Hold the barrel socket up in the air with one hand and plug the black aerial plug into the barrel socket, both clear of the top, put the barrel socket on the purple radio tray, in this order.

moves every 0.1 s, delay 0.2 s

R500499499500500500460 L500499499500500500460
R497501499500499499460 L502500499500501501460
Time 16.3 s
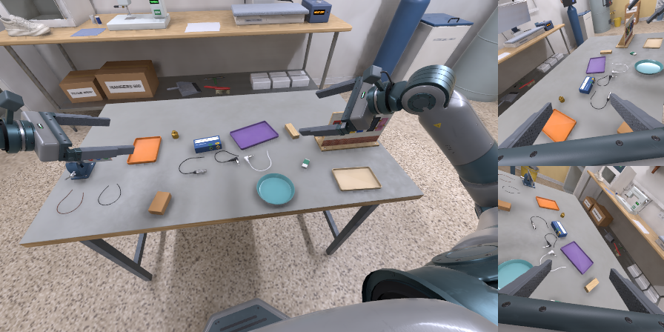C549 R545589376443557559544461580128e640600296 L408595359553554565570514430128e350605248

R493503499499498498460 L505503500498502502460
R484508500497495496460 L512508502496504505460
R474515502494492493475 L520514504494507508472
R464522503492489490500 L527519506492509511500
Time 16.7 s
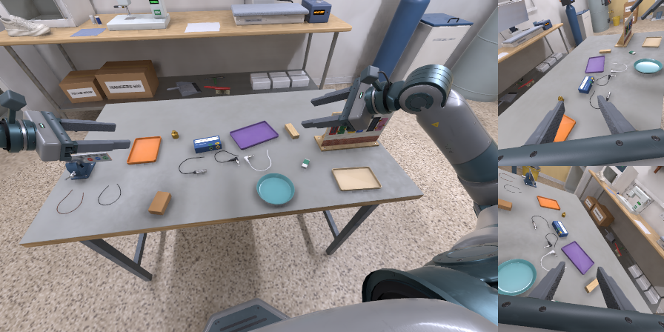C549 R544590377443558558543460581056e639599297 L409596359554555564569515429059e350605249

R456526504490486488500 L533524508489511513500
R450529503490485487500 L537526508488513514500
R448529503489484486500 L539527509487513515500
R447530503489484486500 L539528508487514516500
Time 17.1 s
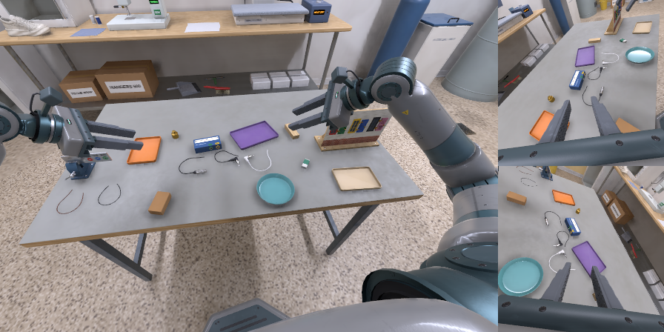C549 R532598378444570545528465590045e631598309 L419603362552568552559515421045e353603259

R447530503489483486500 L540527508487514516500
R447530503489483486500 L539528508487514516500
R447530503489484486500e429501540 L539527508488513516500
R447530503489484486500e429496537 L539528508488513515500
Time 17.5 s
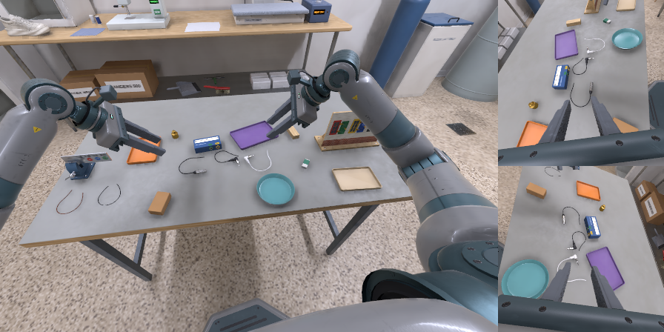C549 R514609380450583524505475597045e612600327 L432613365545583533543512411045e362598276

R446530502490484486500e434486534 L538529508488513515500
R450532502491485487500e438486528 L534533507490511513500
R455536502492487488500e442490521 L530537506492509511500
R464539501493490491500e451500512 L522539504494507508500
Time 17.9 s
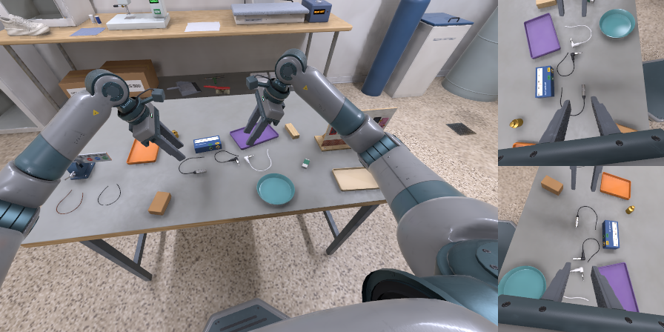C549 R496619381461592503483489598045e589599340 L445623368534593514527505404045e376594292

R472540500496493494500e463508504 L515536503
R482536499498496497500 L509529501
R490529498 L505519499500500501500
R496518498 L502510499
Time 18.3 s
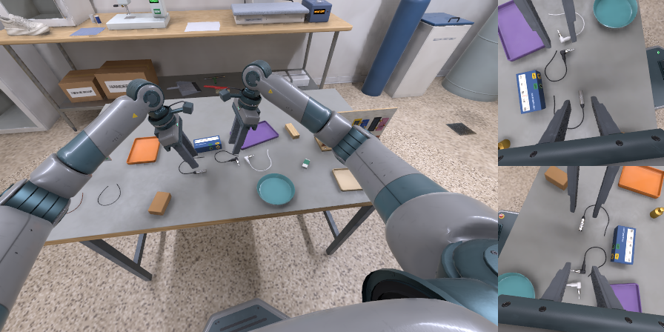C549 R485632382471595492471500596045e573597345 L452635369526596505519500402045e387594299

L501503499
hold
hold
hold
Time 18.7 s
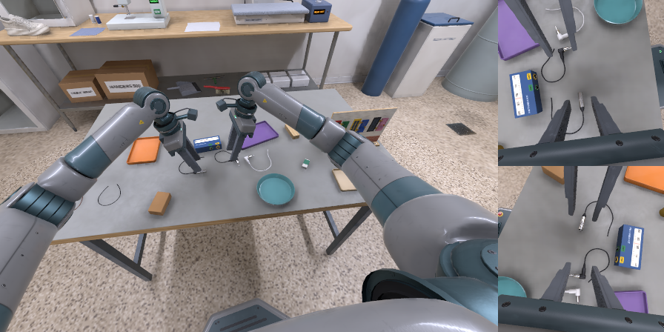C549 R483639382472595491470500595045e570600344 L453639369525597505520500402045e388597299

hold
hold
hold
R499498498 L499498498
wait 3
R500499499500500499477 L500499499500500500479
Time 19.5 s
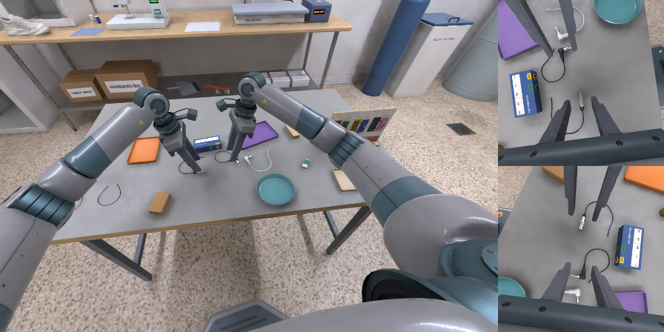C549 R483639382471595491470500595045e570601344 L453639369525597505520500402045e388597299

R500502500 L500502499
R499507502 L500507499
R499514504 L501514499
R498520505500501500500 L501520500500501500500
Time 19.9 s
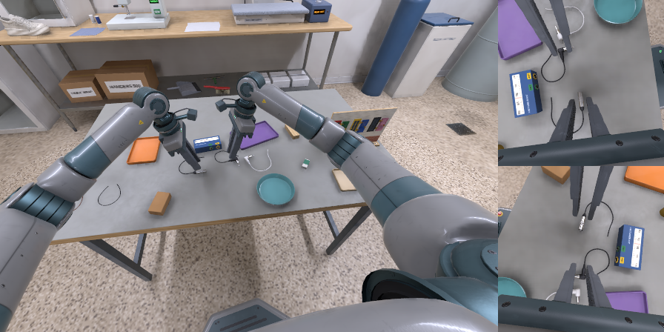C549 R483639382472596491470500595022e570600344 L453640369525597505520500402024e388597299

R499522504 L501522500
R499520503 L500521499
R500515502 L500515499
R500510500 L500510499
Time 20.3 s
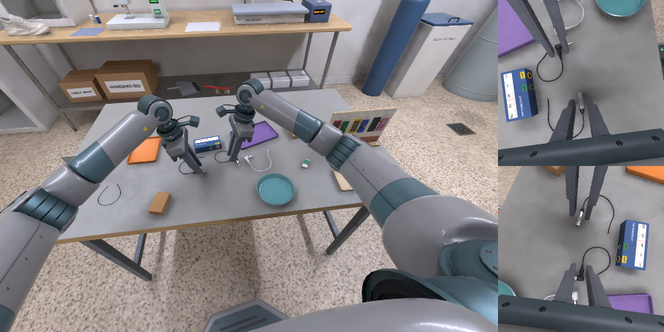C549 R482646384472596491471501596022e569602344 L453646369525597504519500402024e389599298

R500505499
hold
hold
hold
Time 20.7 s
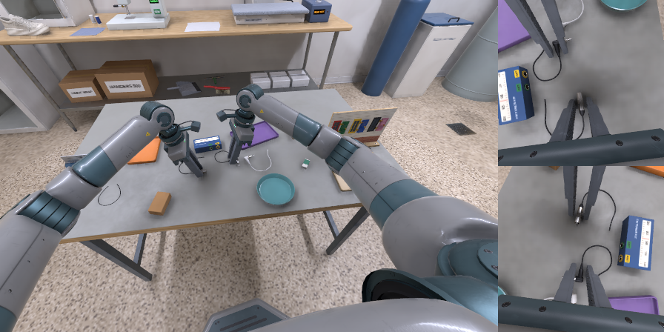C549 R482649384472596491471500596022e569604343 L453650369525597505519500402024e389601297

R500499499500500500478 L500499499500500500476
hold
hold
hold
R500496499 L500496499
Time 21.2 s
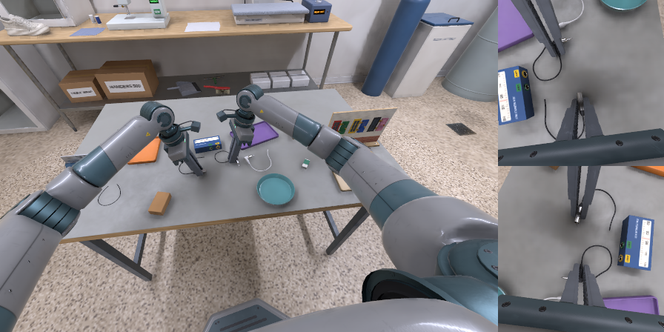C549 R482650384472596491471500596009e569604343 L453650369525597505519500402012e389602297

R500491499 L499491499
R501480499 L499480498
R502467499 L499468498e500489506
R506455501502502502500 L504457499500498498500
R510446504504505504500 L512451500499494495500
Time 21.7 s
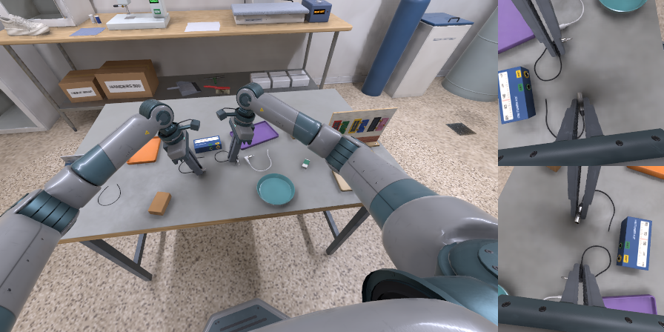C549 R482647384472596491471500596009e569603343 L453648369525597505519500402012e388600298

R516442506507509507500e525487501 L523451501497490491500
R523441510510514511500 L536455502496485486500
R529443513513518514500 L547460504495482482500
R533445515515521517500 L554465504494479479500
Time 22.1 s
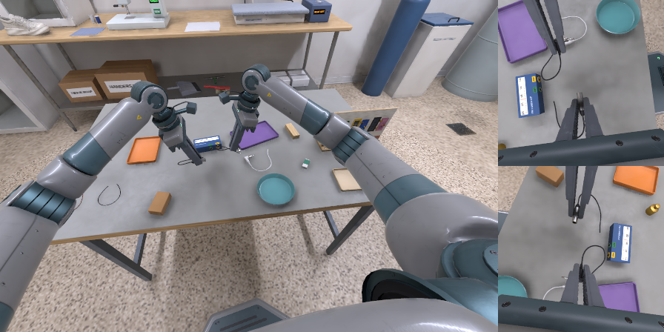C549 R485631385468595497476495597009e574597345 L456633369530595505524498403012e389595300

R535445516516523518500 L557467505494477478500
R535446516517523519500 L559468505494476477500e525520503
R533447514517523518500 L559467505494476477500e527523501
R530452510516521517500 L559468505494476477500
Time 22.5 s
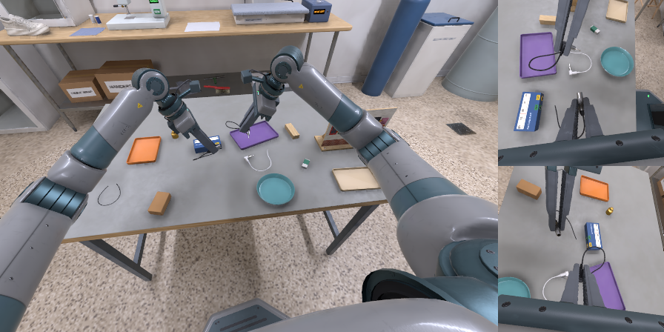C549 R495613390454586521501477597009e591596340 L473621371548587508544484412012e395597303

R524460504514518515500 L556469505495477478500
R516471498511514512500e518511484 L551472504495479480500
R507483493508510508500 L540477503496483483500
R500493490 L529483502497488487500
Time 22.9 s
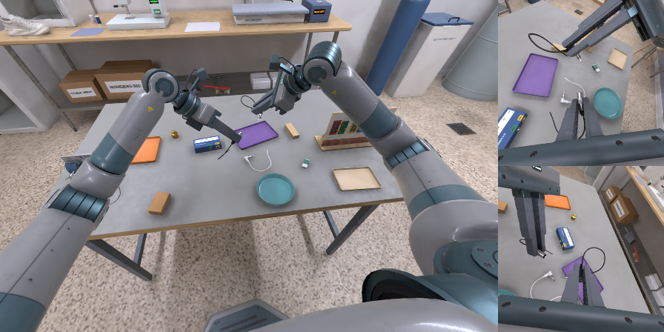C549 R506597394448570548531462588009e605597333 L492610373565574518560465428012e404604303

R497499490 L517489501499492492500
R497500493501501500500 L509493500
hold
L501498498500500499500
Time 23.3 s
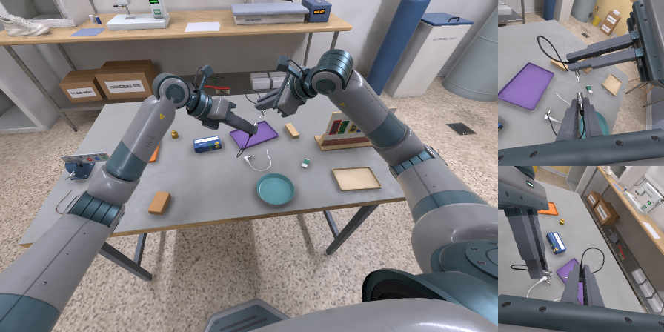C549 R507593392448563558541459582009e607600330 L504604374573564526564452440012e410609303

hold
hold
hold
L499499499
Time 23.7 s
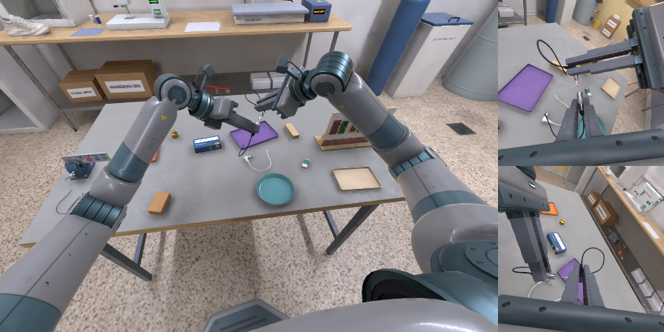C549 R507593392448563558541459581009e607601330 L505603374573563527564451441012e410610303

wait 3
R499499496
R498500494500501501500
R497501491500502501500
R496503488
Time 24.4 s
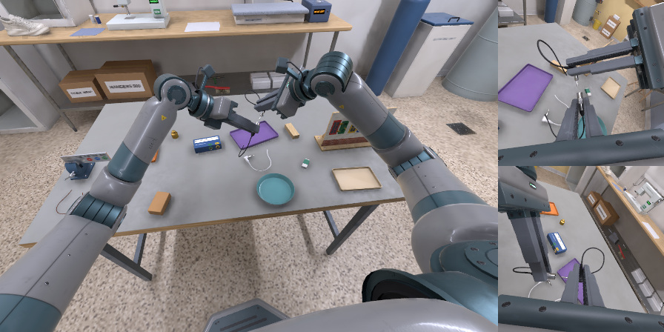C549 R507593391448563558541459581009e607600330 L505603374573562527564451441012e410610303

R495504486
R494505486
R493505486500501501500
R493506487499501501500
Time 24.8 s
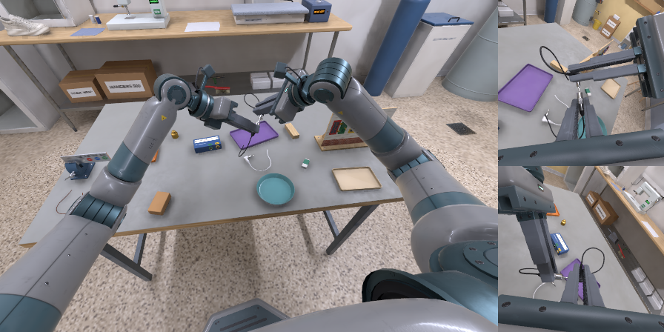C549 R506594388448562559543459581009e606602329 L505603374573562527564451441012e410610303

R492507487498501502500
R491509486497500502500
R491509486497500502500
R491510485497500502500
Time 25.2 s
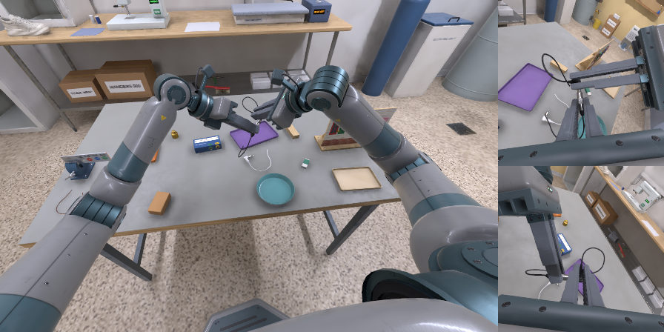C549 R504596385449562560545460580009e605604329 L505604374573563526564451441012e410610303

R491509485
R492507487
hold
hold
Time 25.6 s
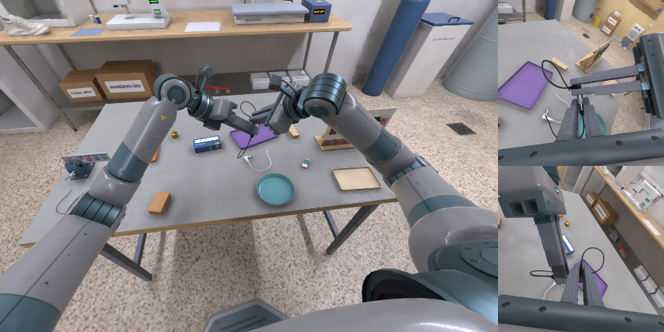C549 R503598382448561560546461580009e604606328 L504605373572564526564451441012e410609303

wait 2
L502494503
R496503493
R496502495
R498499497498498500500
R500496501499498499500
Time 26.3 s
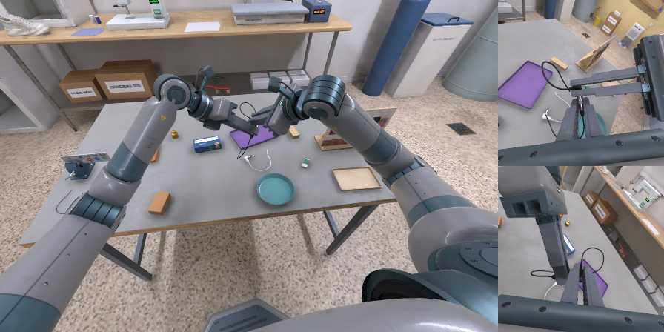C549 R502599381449561560546461580009e604607328 L504605373572564525564451441012e410609303

R501495502500498498500
R502495503501498499500
R501496503501499499500
R501497502
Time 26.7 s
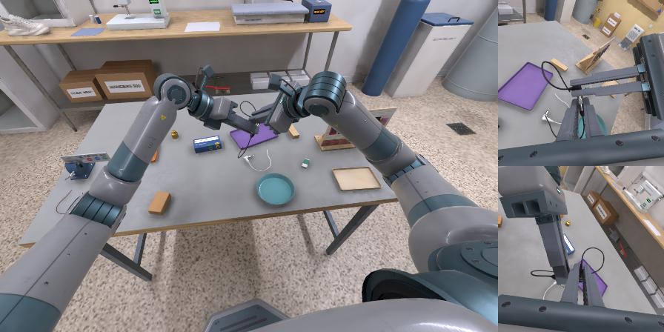C549 R503598382448562559544460580009e604605329 L505604374573563526564451441012e410609303

hold
hold
L499499499
hold
hold
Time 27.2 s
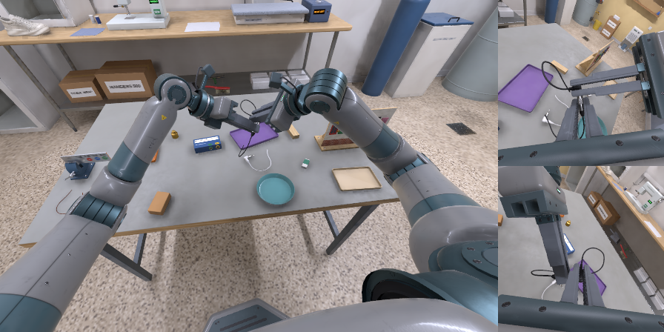C549 R503597383448562559543460581009e605605329 L505603375573562527564451441012e410610303

L499499498
L499499499
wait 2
R500498499 L499499498
L499499498500500500511
hold
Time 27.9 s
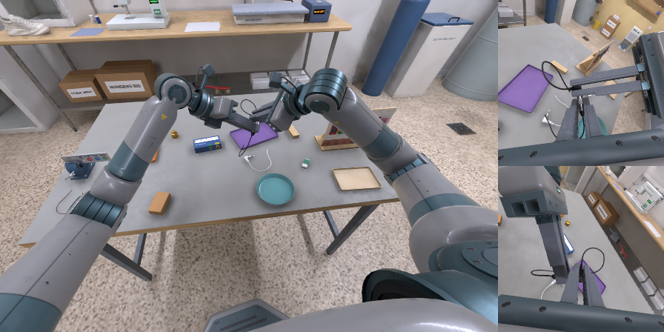C549 R503597383448562559543460581009e605605329 L505603375573562527564451441012e411609303

hold
L498497498
L495496496
R499500501499501500500 L490491494
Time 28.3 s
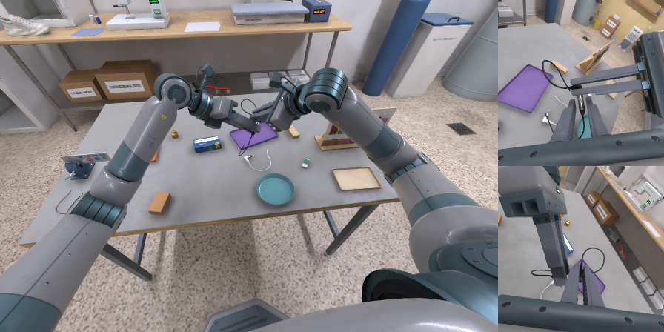C549 R503597383448562559543459580009e605605329 L505603375573562527564451441023e410609303

R500501505498503500500 L483487491
R501504515494508500500 L475482487
R502507525490513500500 L468481481
R503511537485518500500 L465482477500500500500
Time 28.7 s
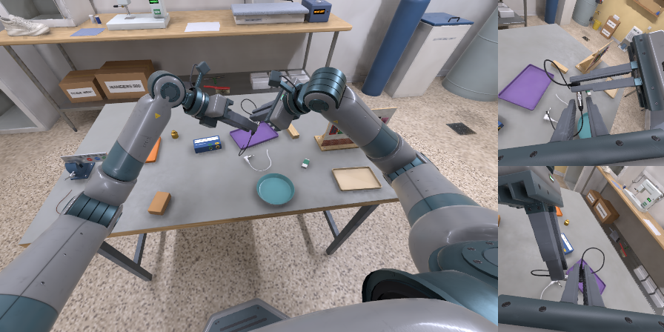C549 R503597384449563559545461580009e604605329 L501601373573563527564451441023e408609303

R505514546482523499500 L465486475
R506516553479526499500 L471490478
R507517555478528499500 L479494482
R507518556478528499500 L488497488
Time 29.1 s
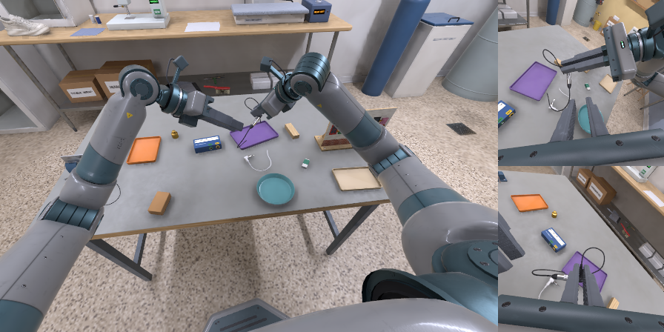C549 R505602397461573556561475575009e596603335 L490595366573562528564451441023e399608300

R507518556478528499500e457470526 L494498494
R507520554480527499500e459468524
R507521550482525499500
R506528539486520499500
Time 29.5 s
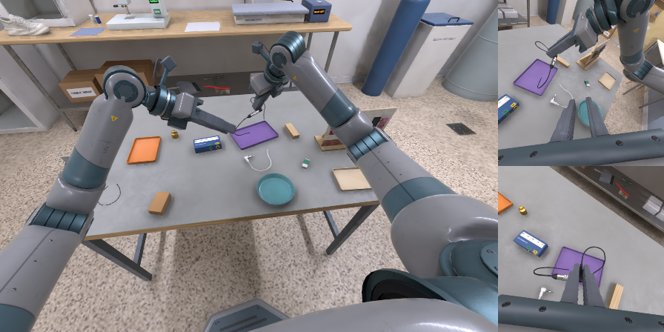C549 R508608416478587544582493556009e582597343 L486594363573563527564451441023e394608297

R504535528490515499500
R503543517494510500500
R502548509
R501549503
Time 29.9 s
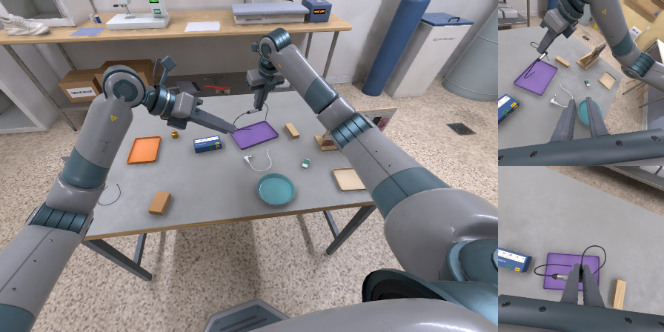C549 R510619429487594532593500537009e570589349 L486594363573563527564451441023e394608297

R500546500
R500536499
R500526499
R500515499
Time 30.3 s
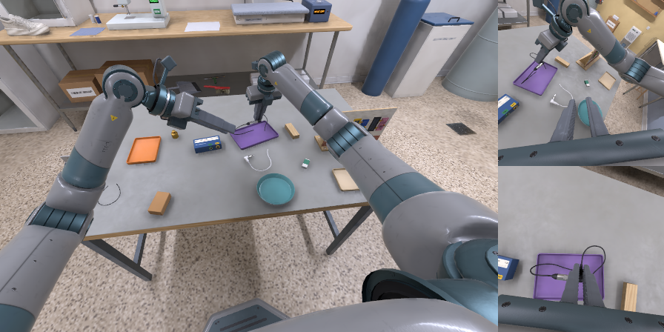C549 R510635431488594531594501534009e569595347 L486594363573563527564451441023e394608297

hold
hold
hold
R500499499
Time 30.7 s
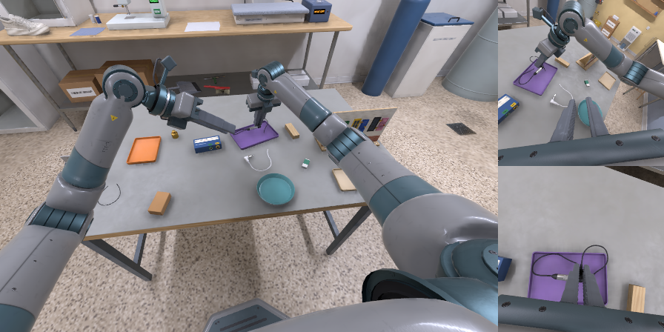C549 R510640431488594531594501535009e569599345 L486594363573563527564451441023e394608297

R500501498
R499504498
R499509498
R499513497499499500500
R499516497
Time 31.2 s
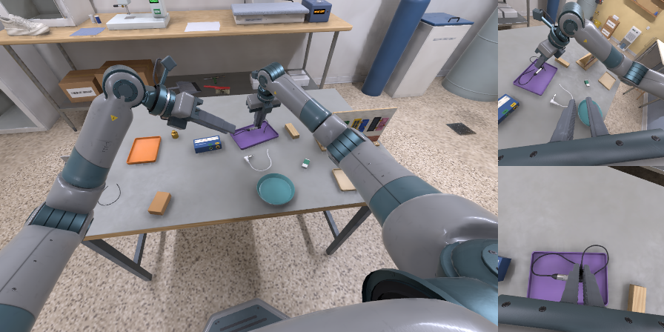C549 R510641431488594531594501535009e569599345 L486594363573563527564451441023e394608297

R499515497e493508497
R499511498
R499506498
R500503499
